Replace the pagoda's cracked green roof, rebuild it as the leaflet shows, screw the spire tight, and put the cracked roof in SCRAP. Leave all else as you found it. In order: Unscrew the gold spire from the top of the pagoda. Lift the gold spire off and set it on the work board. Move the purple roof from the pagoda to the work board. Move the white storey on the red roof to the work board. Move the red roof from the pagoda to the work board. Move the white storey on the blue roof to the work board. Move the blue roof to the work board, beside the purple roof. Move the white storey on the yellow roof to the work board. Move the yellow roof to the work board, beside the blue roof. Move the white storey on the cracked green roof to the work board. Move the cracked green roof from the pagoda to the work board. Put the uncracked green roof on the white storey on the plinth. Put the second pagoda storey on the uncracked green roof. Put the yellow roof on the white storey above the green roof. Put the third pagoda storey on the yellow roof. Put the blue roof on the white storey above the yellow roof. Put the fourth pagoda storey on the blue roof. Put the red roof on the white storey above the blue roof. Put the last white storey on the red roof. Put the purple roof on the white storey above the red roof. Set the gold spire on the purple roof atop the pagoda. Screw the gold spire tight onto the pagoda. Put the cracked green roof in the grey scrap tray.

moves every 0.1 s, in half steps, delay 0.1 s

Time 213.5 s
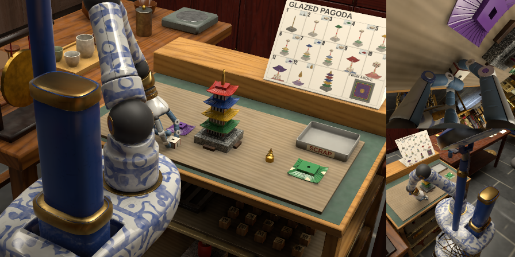C530 R489738643540589478578454457028t500516616i523511649m478511650e446615614

hold
Ri488496497m511496497
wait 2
R500484500
R500462500
R501436498
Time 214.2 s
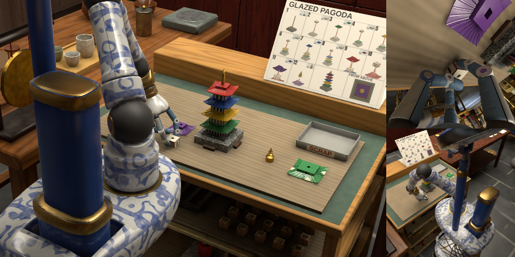C530 R489734643540589478578455457027t500516616i523510650m477509650e446613611

R503414500
R506404502
R510400503498502499500
R512400502
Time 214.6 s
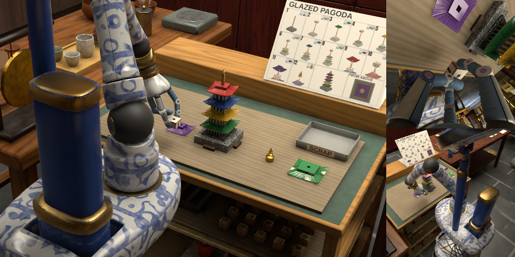C530 R490714643539589479578455457027t500516616i523509650m477509650e451602599

R512400502498502499500
R512400505
R515400504498502499500
R515400504
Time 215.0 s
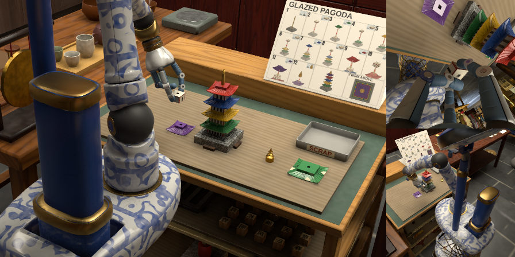C530 R493692644539589479578455456027t500516616i523509650m477509650e457596587

R517402504498502499500
R532408509
R552420513498502499500
R572446517
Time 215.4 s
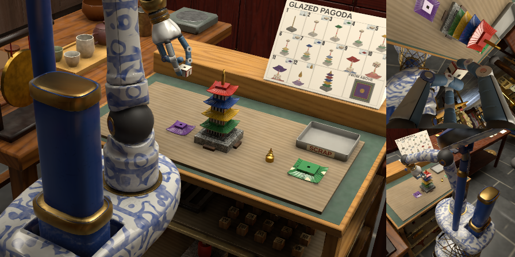C530 R500672646539589478577455455027t500516616i523509650m477509650e461593582

R588472520
R596494523
R591508522498500499500
R572510517
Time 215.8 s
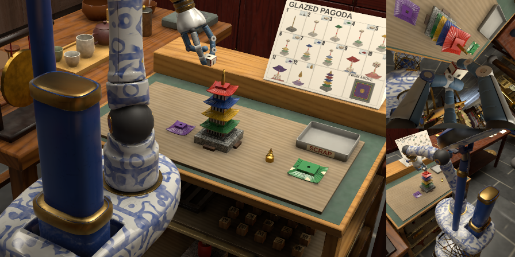C530 R520669651539589477577455455027t500516616i523509650m477509650e464597592

R549508510
R525504505
hold
R500500500
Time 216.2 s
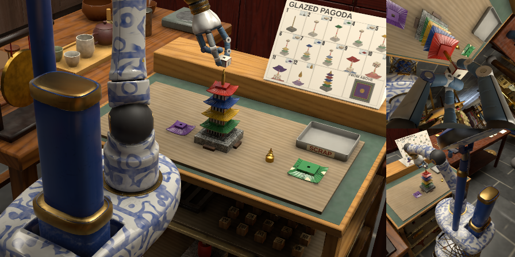C530 R526670652539589477577454455027t500516616i523509650m477509650e465599596

hold
R501502498
R503512500500498497500
R504522498500496497500
